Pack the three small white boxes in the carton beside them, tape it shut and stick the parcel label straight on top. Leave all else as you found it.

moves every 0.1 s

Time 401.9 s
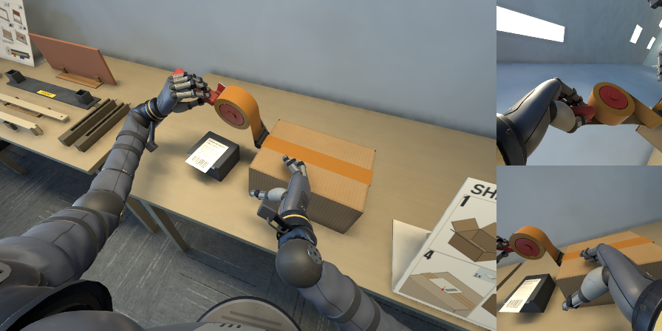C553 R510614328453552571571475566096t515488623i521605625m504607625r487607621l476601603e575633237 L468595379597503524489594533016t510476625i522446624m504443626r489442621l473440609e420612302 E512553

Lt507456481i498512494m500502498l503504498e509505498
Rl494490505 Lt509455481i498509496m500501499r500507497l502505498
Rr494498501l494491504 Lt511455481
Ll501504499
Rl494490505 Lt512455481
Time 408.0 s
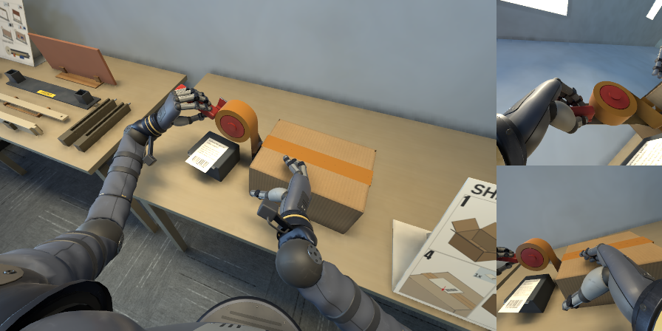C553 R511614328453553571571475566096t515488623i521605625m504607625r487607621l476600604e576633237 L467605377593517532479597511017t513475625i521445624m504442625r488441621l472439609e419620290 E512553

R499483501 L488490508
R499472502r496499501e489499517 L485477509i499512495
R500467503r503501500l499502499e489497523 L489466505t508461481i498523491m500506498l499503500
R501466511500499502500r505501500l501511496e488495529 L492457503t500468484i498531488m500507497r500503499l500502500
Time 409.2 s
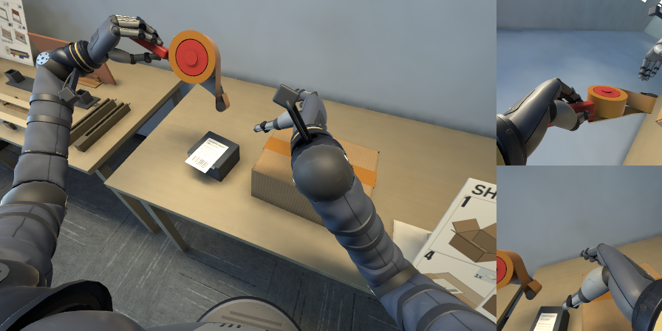C553 R512579345450553568571480568096t515488623i521605625m504607625r487607621l472601604e566621272 L440565384585539535457590505014t523468624i518436626m503441626r488446620l475444609e397599299 E512553

R501500499 L457473505498497517500
L457473505499496517500t495465483l499500500
L457474505499496516500
L457474506498496516500t494464483
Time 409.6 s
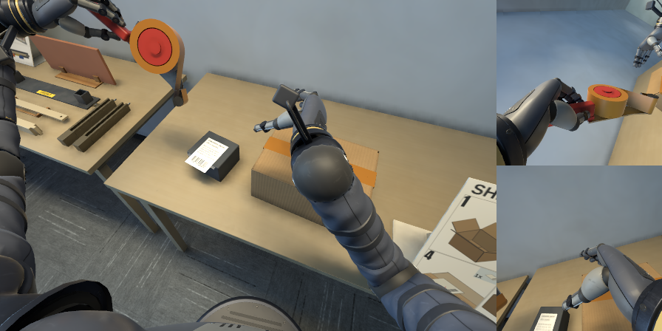C553 R512579345450553569571479567096t515488623i521605625m504607625r487607621l472601604e566621272 L421555386570560538435576501014t522468624i520436626m503441626r488445620l474444609e388581303 E512553

L460475505498496516500
L476484502499498510500t493464483i500527489m501507497r501505498l500501500
L492493500
Lt493464482i500525489
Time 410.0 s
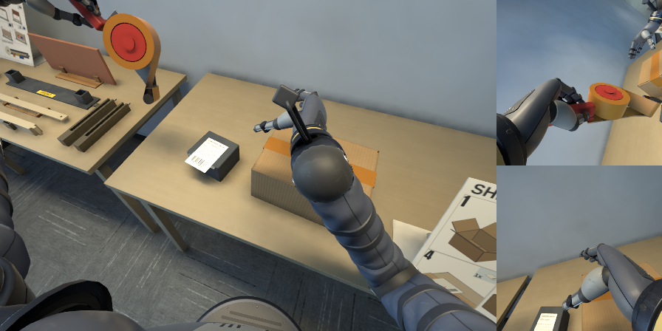C553 R512579345450553569571479567096t515488623i521605625m504607625r487607621l472601604e566621272 L411550388561569539426567498015t520470625i522438626m503441626r488444620l474444609e387568307 E512553

hold
Lt494461481i497522490m501506497r501506498
Li493515493m500504498l500504499
L501498498
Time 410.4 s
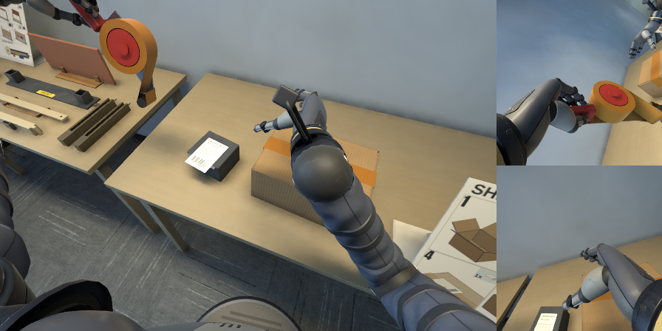C553 R512579345450553569571479567096t515488623i521605625m504607625r487607621l472602604e566621272 L412550388561569539426567498016t515474625i523443625m504442625r488443621l473442610e387568307 E512553

R501499499 L501498497e496500496
L501497496
hold
hold
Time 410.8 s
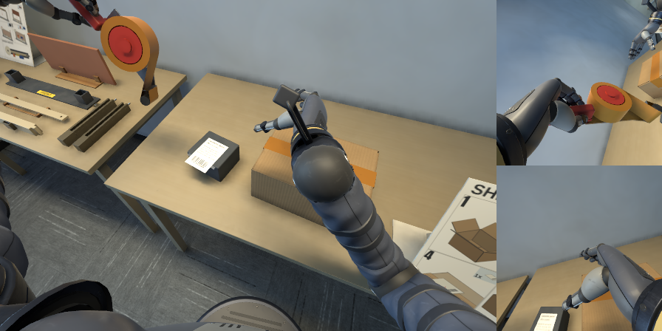C553 R513579345450553569571479567096t515488623i521605625m504607625r487607621l472602604e566621272 L412550387561569539426567498016t514473624i520441625m503442625r488443621l472443610e386568306 E512553

hold
hold
R500500499
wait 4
Lt501459481m501504499
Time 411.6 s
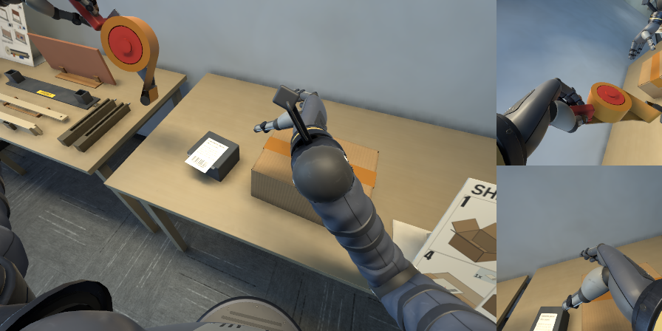C553 R512579345450553569571479567096t515488623i521605625m504607625r487607621l472602603e566621272 L412550387561569539426567498016t514473624i520441625m503442625r488443621l472443610e386568306 E512553

hold
hold
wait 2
Rl500502499 Ll503505498
hold
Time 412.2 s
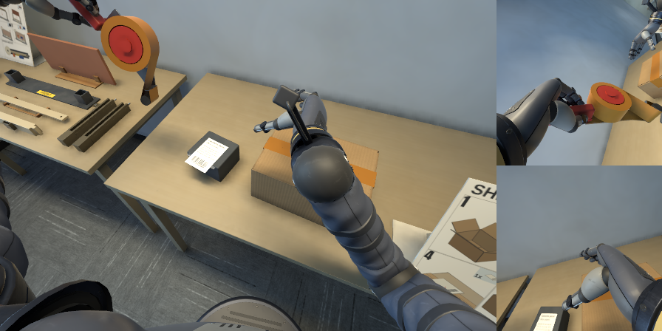C553 R512579345450553569571479567096t515488623i521605625m504607625r487607621l472603603e566621272 L412550387561569539426567498016t514473624i520441625m504441626r488443621l472443609e386568306 E512553

hold
hold
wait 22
R501497499 L500496499
R501491499e499491500 L500490499t501459482i501516494r500506498l502504498e500491500
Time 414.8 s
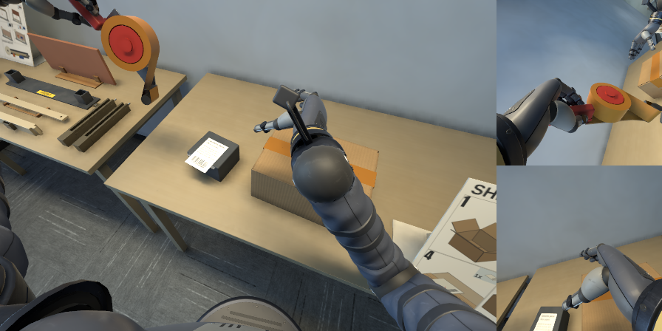C553 R513579345450553569571479567096t515488623i521605625m504607625r487607621l472604602e566621272 L412549387561569539426567498016t514473624i520441625m504441626r488443621l472443609e386568306 E512553

R500483499e499483500 L500482499e500483500
R500476499e498478502 L500474499e500477500
R500475499e497478504 L500473498e501477501
R501477499e499479502 L500476499e501479501
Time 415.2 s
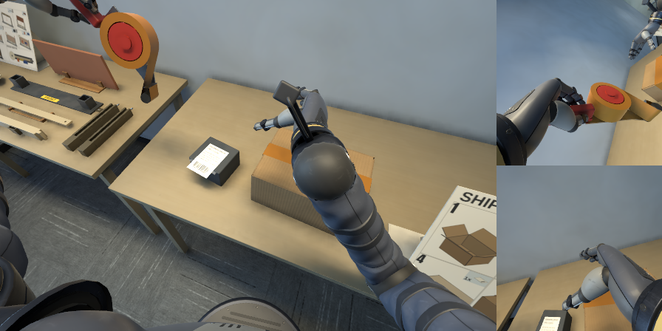C553 R512577345450553569571479567096t515488623i521605625m504607625r487607621l472604602e565620273 L412548387561569539426567498016t515472625i522440625m504441626r488443621l472443609e386567306 E512553

R501480500e500480500 L501479500e500481500
R501480500e500480500 L501479500e500480500
R500481499e500480499 L500479499e500481500
R500480499e500480499 L500479498e500481500
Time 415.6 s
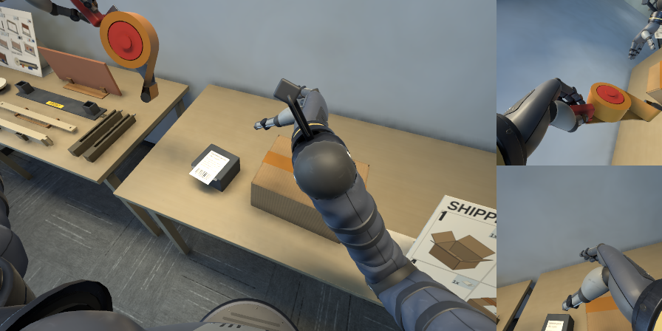C553 R512577345450553569571479567096t515488623i521605625m504607625r487607621l472604602e565620273 L412548387561569539426567498016t515472625i522440625m504441626r488443621l472443609e386567306 E512553

R501480499e500479500 L500478498e500480500
R501482499e501481498 L500481499e499481499
R501489499e503485495 L500487499e499486498
hold
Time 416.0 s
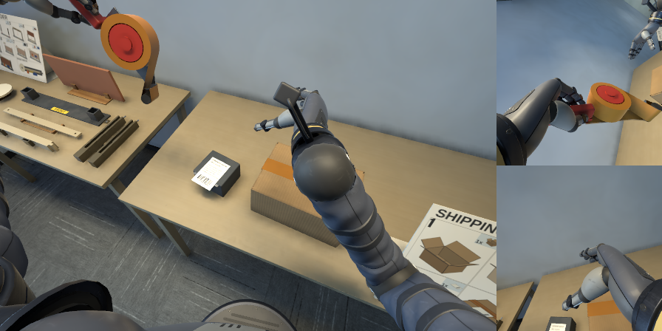C553 R513579344450553569571479567096t515488623i521605625m504607625r487607621l472604602e566621272 L412549387561569539426567498016t515472625i522440625m504441626r488443621l472443609e385568306 E512553

hold
hold
hold
hold
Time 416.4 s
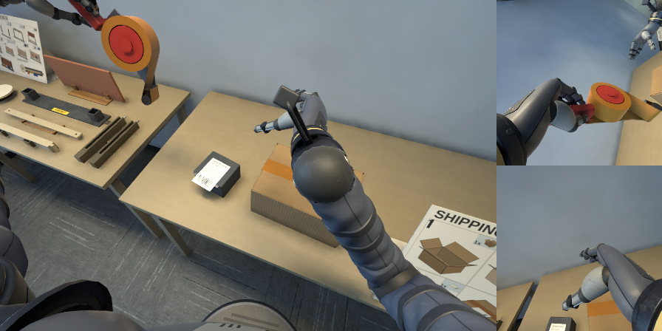C553 R513579344450553569571479567096t515488623i521605625m504607625r487607621l472604602e566621272 L412550387561569539426567498016t515472625i522440625m504441626r488443621l472443609e386568305 E512553

R500499499 L501498499
R500499499
B500500497
B499500492
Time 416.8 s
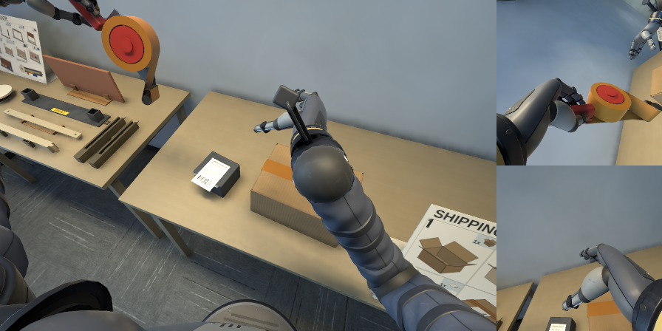C553 R512579345450553569571479567096t515488623i521605625m504607625r487607621l472604602e566621272 L412550387561569539426567498016t515472625i522440625m504441626r488443621l472443609e385568305 E512553

B497500483
B495500475
R502499498 B494500467
L502498499 B493500460
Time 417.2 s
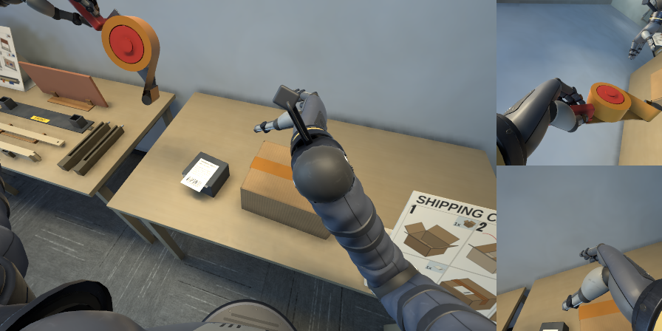C553 R513579344450553569571479567096t515488623i521605625m504607625r487607621l472604602e565621273 L412550387561569539426567498016t515472625i522440625m504441626r488443621l472443609e384568304 E512553

R502500499500501500500 L502498500 B492500452
B491500446
B490501440
L501498498 B489501435
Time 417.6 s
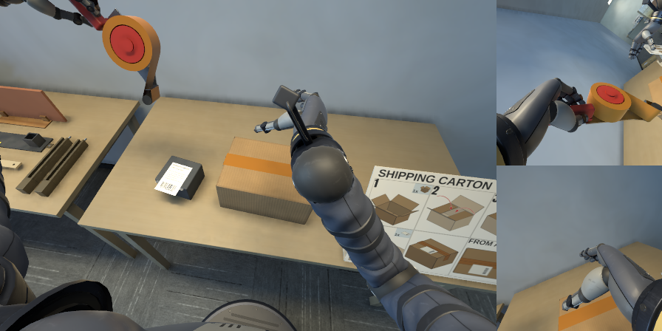C553 R513579344451553569571479567096t515488623i521605625m504607625r487607621l472604602e565621274 L412550387561569539426567498016t515472625i522440625m504441626r488443621l472443609e384568303 E512553

B488501430
L501498499 B488501427
R501499499 L501498499 B487501423
B486501420
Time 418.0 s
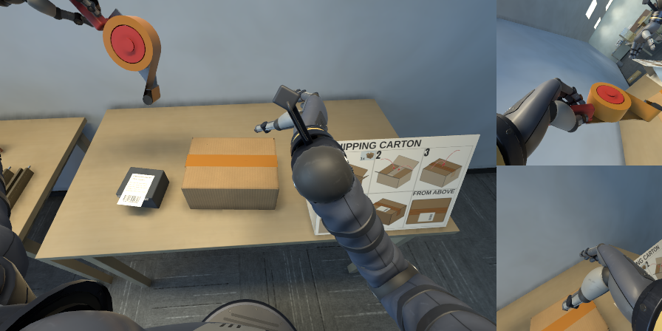C553 R513579344451553569571479567096t515488623i521605625m504607625r487607621l472604602e564621274 L413550387561569539426567498016t515472625i522440625m504441626r488443621l472443609e383568303 E512553

B486501417
R501499498 B486501416
B486501416
B486501416
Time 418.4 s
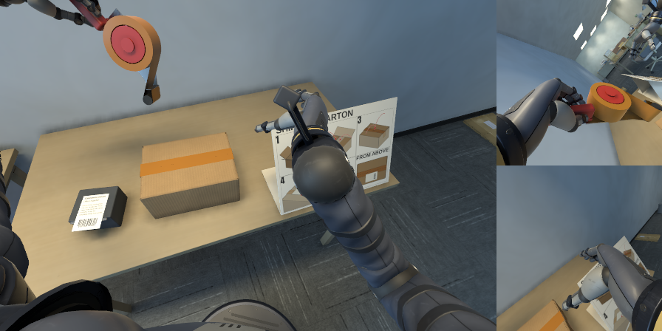C553 R513579344451553569571479567096t515488623i521605625m504607625r487607621l472604602e564621275 L413550387561569539426567498016t515472625i522440625m504441626r488443621l472443609e383568303 E512553

L500498499 B486501417
B486501419
B486501421
Lt500460482i498517493r501507497l503505498 B487501424
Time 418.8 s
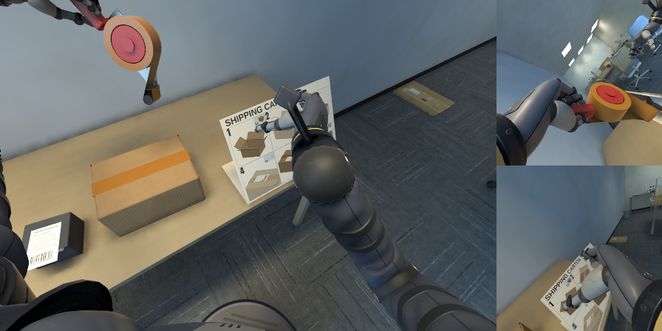C553 R513579344451553569571479567096t515488623i521605625m504607625r487607621l472604602e564621274 L413550387561569539426567498016t515472625i522440625m504441626r488443621l472443609e383568303 E512553

B488501429
B489501434
Ll502504499 B490501439
L499498498 B491501445
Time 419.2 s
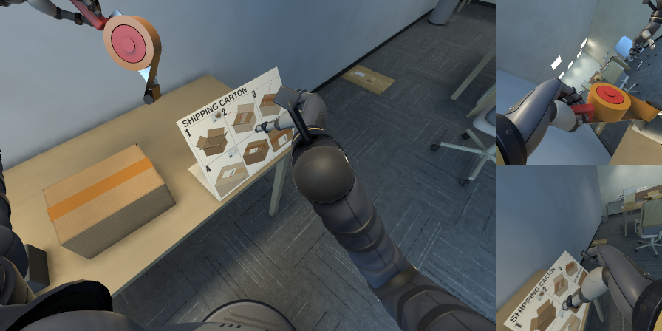C553 R513579344451553569571479567096t515488623i521605625m504607625r487607621l472604602e565621274 L413550387561569539426567498016t515472625i522440625m504441626r488443621l473443609e384568304 E512553

L499498498 B491501451
R499499499 B492501458
L498499498 B494501466
B496501474
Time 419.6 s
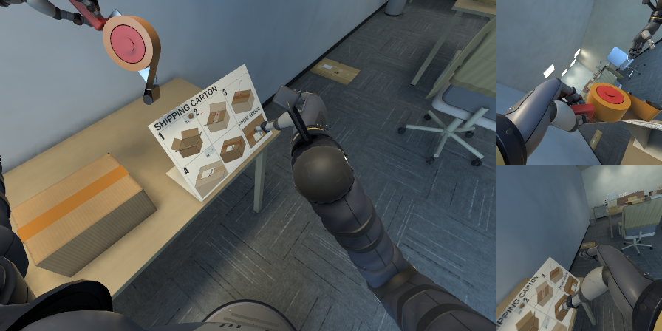C553 R513579344451553569571479567096t515488623i521605625m504607625r487607621l472604602e565621273 L412550387561569539426567498016t515472625i522440625m504441626r488443621l473443609e385568305 E512553

B497501481
R499500500 B498500488
R499500500 L499498499 B500500495
B507500500
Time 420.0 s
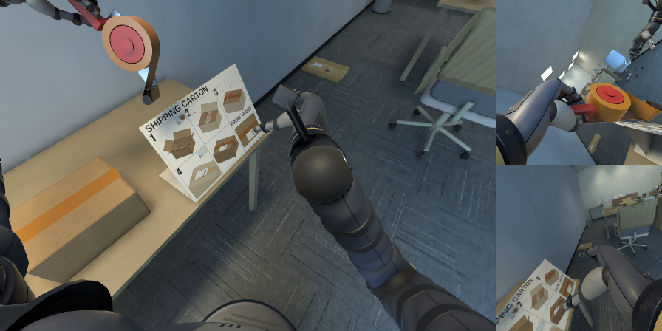C553 R512579345451553569571479567096t515488623i521605625m504607625r487607621l472604602e565621272 L412550387561569539426567498016t515472625i522440625m504441626r488443621l473443609e386568306 E512553

B516500501
B526500500
B536500500
B545500500
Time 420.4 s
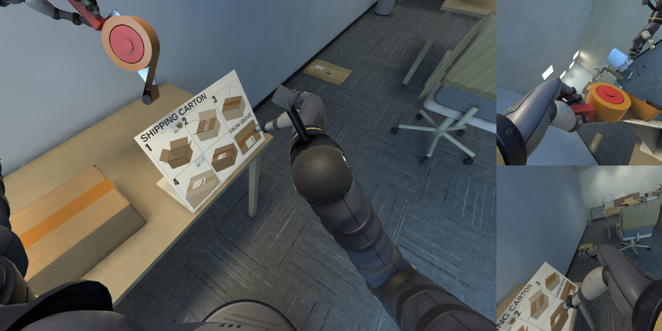C553 R512579345451553569572479567096t515488623i521605625m504607625r487607621l472604602e565621270 L412550387561569539426567498016t515472625i522440625m504441626r488443621l473443609e385568304 E512553

B552500501
B558500502
B563500503
L500499500 B567500503
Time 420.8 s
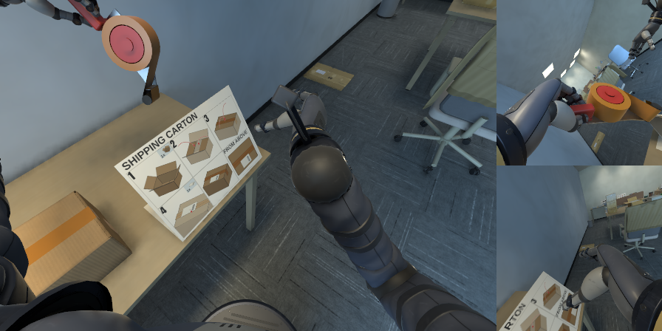C553 R512579345451553569571479567096t515488623i521605625m504607625r487607621l472604602e565621269 L412550387561569539426567498016t515472625i522440625m504441626r488443621l473443609e385568303 E512553

B569501504
B570501504
B568500503
B565500501
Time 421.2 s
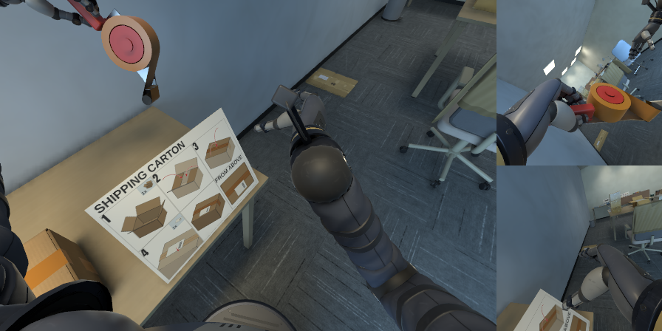C553 R512579344451553569571479567096t515488623i521605625m504607625r487607621l472604602e565621268 L412550387561569539426567498016t515472625i522440625m504441626r488443621l473443609e385568302 E512553

B561500503
B556500503
B549500503
B541500503
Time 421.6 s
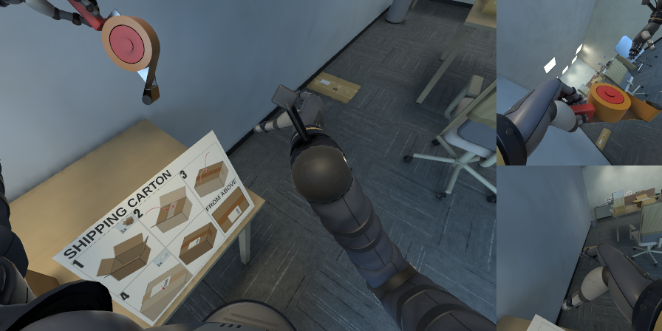C553 R512579344451553569571480567096t515488623i521605625m504607625r487607621l472604602e565621269 L412550387561569539426567498016t515472625i522440625m504441626r488443621l473443609e385568303 E512553

B531500502
B522500501
B512500501
hold
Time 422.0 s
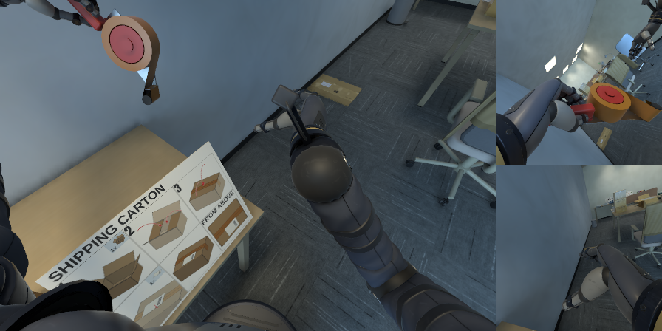C553 R512579344451553569571480567096t515488623i521605625m504607625r487607621l472604602e565621271 L412550387561569539426567498016t515472625i522440625m504441626r488443621l473443609e385568305 E512553

hold
hold
hold
hold
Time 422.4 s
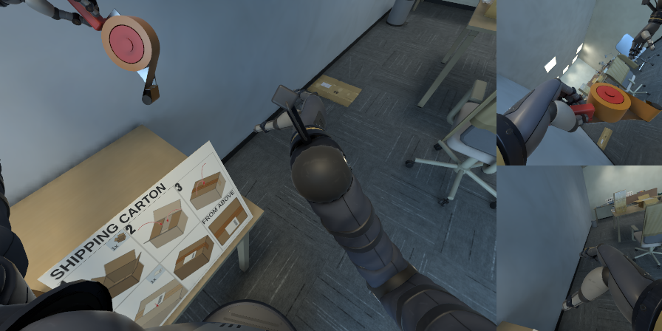C553 R512579345451553569571479567096t515488623i521605625m504607625r487607621l472604602e566621272 L412550387561569539426567498016t515472625i522440625m504441626r488443621l473443609e386568306 E512553

hold
hold
hold
hold
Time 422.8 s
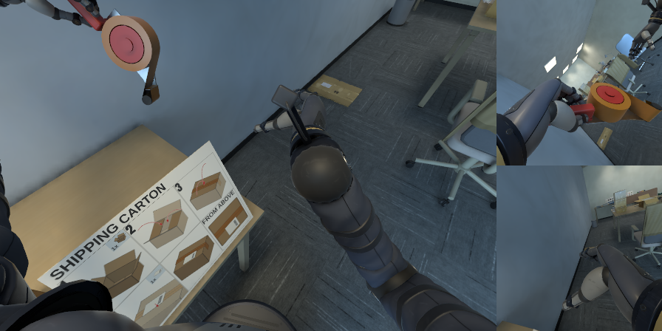C553 R512579345451553569571479567096t515488623i521605625m504607625r487607621l472604602e566621272 L412550387561569539426567498016t515472625i522440625m504441626r488443621l473443609e386568306 E512553

hold
hold
Li498518493m500505498l501504498
hold
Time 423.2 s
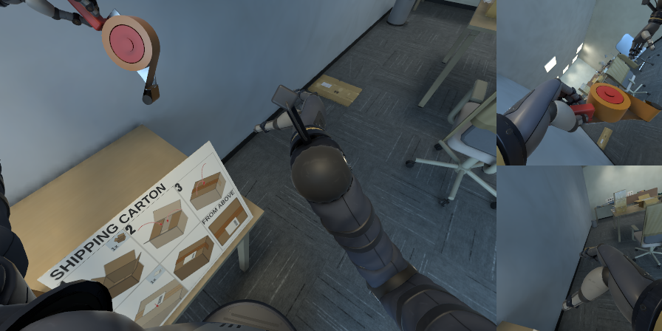C553 R512579345451553569571479567096t515488623i521605625m504607625r487607621l472604602e566621272 L412550387561569539426567498016t515472625i520440626m504441626r488443621l472444608e386568306 E512553

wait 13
Lt499461483r501506498
hold
hold
hold
hold
hold
hold
hold
hold
hold
hold
Lt498461482m501506497
hold
hold
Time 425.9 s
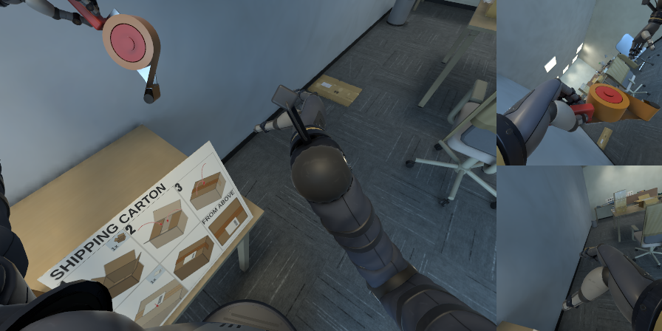C553 R512579345451553569571479567096t515488623i521605625m504607625r487607621l472604602e566621272 L412550387561569539426567498016t515471625i519440626m504441626r488443621l472444608e386568306 E512553

hold
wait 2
L500514496499502507500
L500530492499505514500
L498537490499506517500
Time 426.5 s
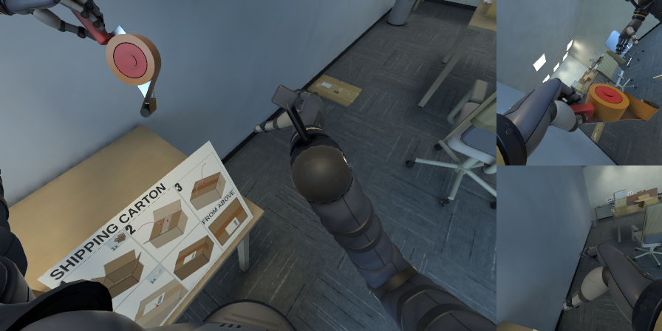C553 R512579345451553569571479567096t515488623i521605625m504607625r487607621l472604602e565621272 L412559385553577536417556501016t515471625i519439626m504441626r488443621l472444608e385569305 E512553

L497537489498506517500
L494538487497507517500
L493539484496508517500
L491539482495509516500
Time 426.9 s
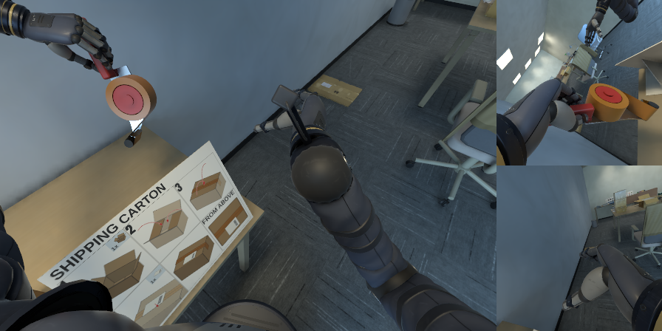C553 R512579345451553569571479567096t515488623i521605625m504607625r487607621l472604602e565621272 L408577379534590527406533509016t515471625i519439626m504441626r488443621l472444608e383571302 E512553

L489540480495510515500t497462483i501520492
L486539477494510515500e491502489
L484539475493511514500
L482538472492511513500
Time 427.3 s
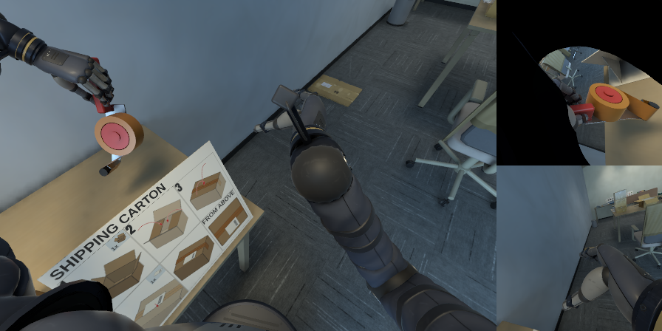C553 R512579345451553569571479567096t515488623i521605625m504607625r487607621l472604602e566621272 L401595369517597515403513522016t515471625i520439626m504441626r488443621l472444608e380572298 E512553

L482538470491511512500
L481536468490511511500e489498484
L480533466490511510500e488495484
L479530463489511509500e489496484
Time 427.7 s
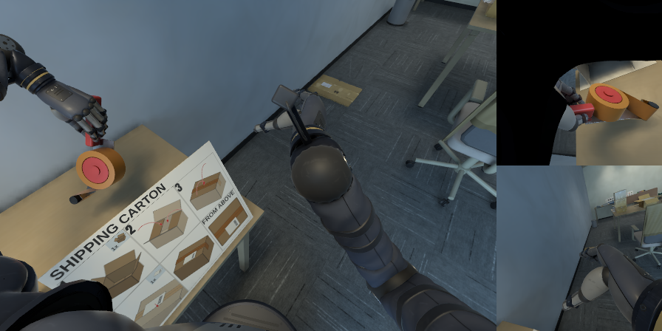C553 R512579345451553569571479567096t515488623i521605625m504607625r487607621l472604602e566621272 L392611354502600500407502537016t515471625i520439626m504441626r488443621l472444608e375573291 E512553

L479529463489511507500
L481529466489509506500
L484526471491508505500
L491515482494505503500
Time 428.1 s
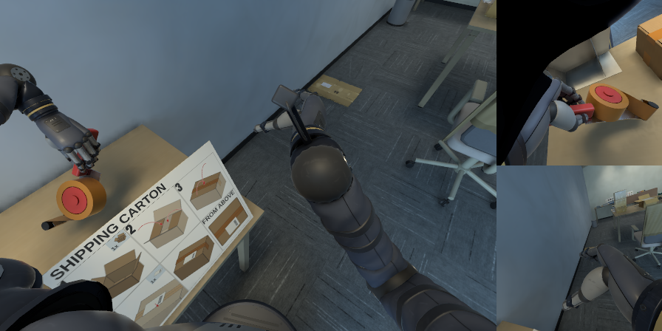C553 R513579345451553569571479567096t515488623i521605625m504607625r487607621l472604602e566621272 L384623340493599487413500549016t515471625i520439626m504441626r488443621l472444608e372573285 E512553

L497504493
hold
hold
hold
hold
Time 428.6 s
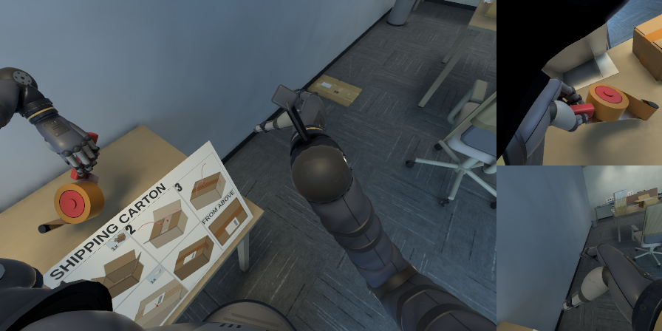C553 R512579345451553569571479567096t515488623i521605625m504607625r487607621l472604602e566621272 L384624339492599486413500549016t515471625i520439626m504441626r488443621l472444608e371573284 E512553

hold
L501498500499500501500
hold
hold
L500499500
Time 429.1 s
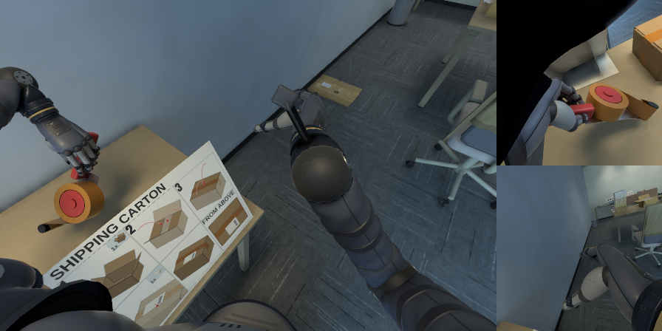C553 R512579345451553569571479567096t515488623i521605625m504607625r487607621l472604602e565621272 L384624340492599486413500549016t515471625i520439626m504441626r488443621l472444608e372573285 E512553

hold
hold
hold
hold
hold
hold
hold
hold
hold
hold
hold
hold
Lt496462483m500506498
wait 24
L515491511505501497500
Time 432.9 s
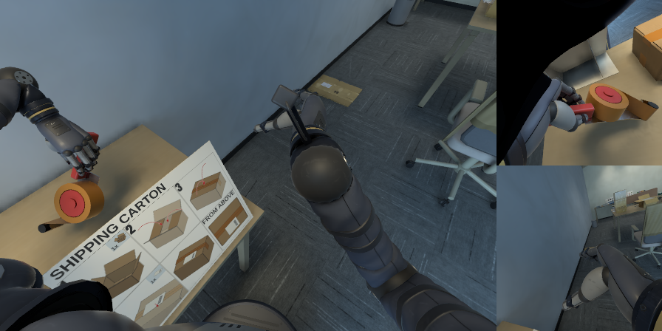C553 R512579345451553569571479567096t515488623i521605625m504607625r487607621l472604602e566621272 L384624340492599486413500549016t515471625i520439626m503441626r488443621l472444608e372573285 E512553

L530483523511503495500
L538478528514504494500
L538477528514504493500
L536476525513503493500
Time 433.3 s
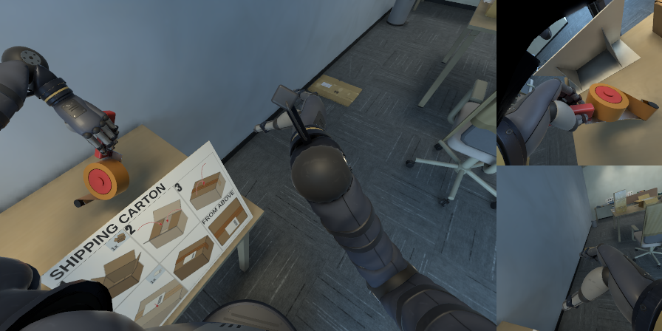C553 R512579345451553569572479567096t515488623i521605625m504607625r487607621l472604602e565621272 L400615353502600507416497553016t515471625i520439626m503441626r488443621l472444608e374574289 E512553

L535474523513503492500
L535471521513503492500
L536470520513503493500
L535468518513503493500
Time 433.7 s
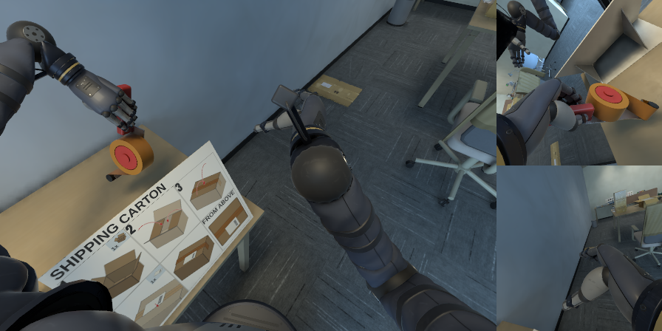C553 R512579345451553569572479567096t515488623i521605625m504607625r487607621l472604602e566621272 L415603363513596526418495556016t515471625i520439626m503441626r488443621l472444608e378575293 E512553

L534467515512503492500t495462483i500521491m501506497r500505498l502502499
L533465513512503492500
L533464511512503492500e506497508
L533462509513504492500i499519492r501506498
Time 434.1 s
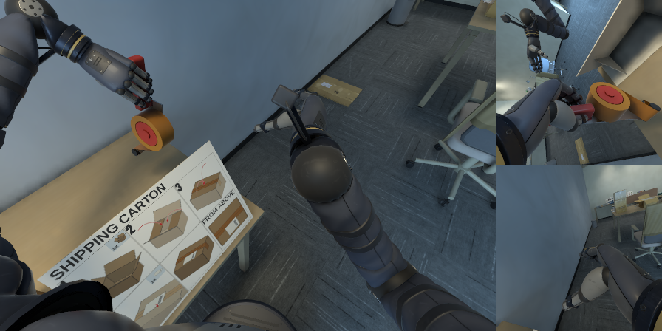C553 R512579345451553569571479567096t515488623i521605625m504607625r487607621l472604602e566621272 L430588370525587542420494559016t514472625i522440626m504441626r487442621l472442608e381575298 E512553

L530464507512504492500
L519477504507502495500
Lt497461482i498517493l502503499
L499498499
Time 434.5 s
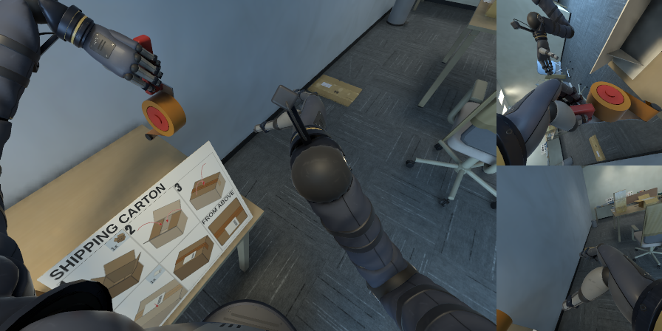C553 R512579345451553569572479567096t515488623i521605625m504607625r487607621l472604602e565621272 L437581372531582549421493561016t514472625i522441625m504441626r488442622l473442608e383574301 E512553

hold
L500498499501500499500
hold
hold
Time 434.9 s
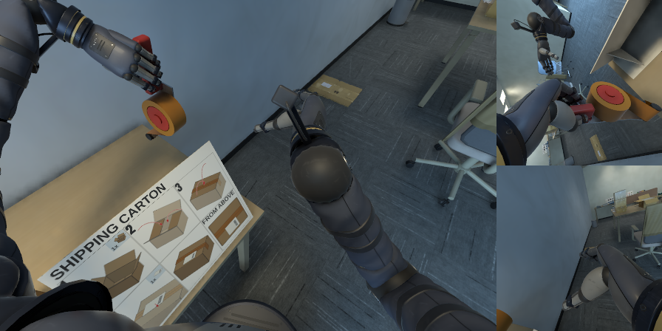C553 R512579345451553569571479567096t515488623i521605625m504607625r487607621l472604602e565621272 L437580372531581549421493561016t514472625i522441625m504441626r488442622l473442608e383575301 E512553

L500499499
Lt498461483l501502499 B499500504
B497500513
B494500523
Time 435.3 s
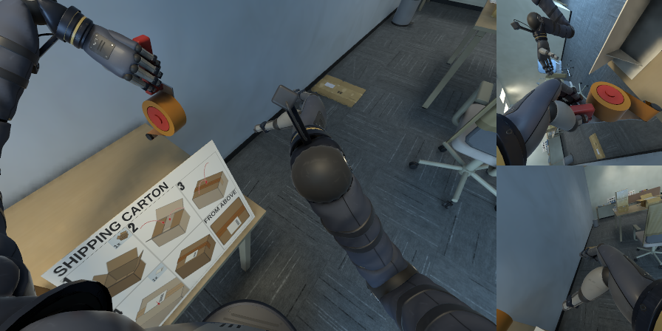C553 R512579344451553569571480567096t515488623i521605625m504607625r487607621l472604602e566621271 L437581371531581549421493561016t514472625i522441625m504441626r488442622l473441608e383575301 E512553

L498498497 B491500532
R498499498 B489500541
L498498498 B487499549
L499498499t499461483r501507497 B486499556
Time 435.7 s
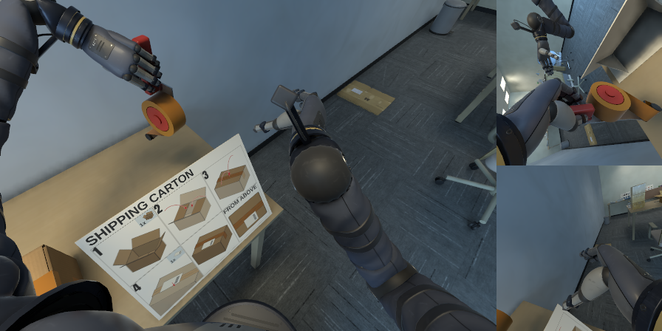C553 R512579345451553569571479567096t515488623i521605625m504607625r487607621l472604602e567621271 L436581371531581549421493561016t514472625i522441625m504441626r488442622l473441608e384575303 E512553

B484499562
L500498498 B482499568
R499499498 B480499573
L499497497 B480498577
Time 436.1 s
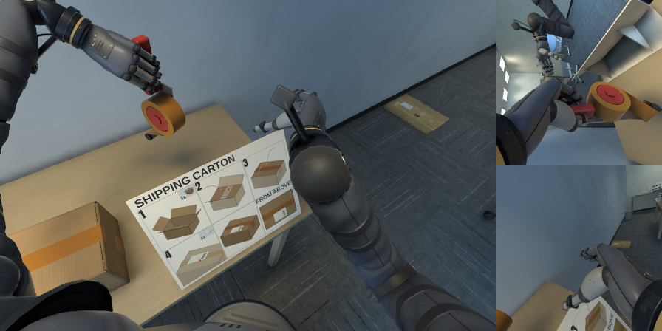C553 R512579345451553569571479567096t515488623i521605625m504607625r487607621l472604602e567621271 L436581371531581549421493561016t514472625i522441625m504441626r488442621l473441608e385575304 E512553

B479498580
B478498581
B478498581
L501498498t500461483i498518493m500505498 B478498582
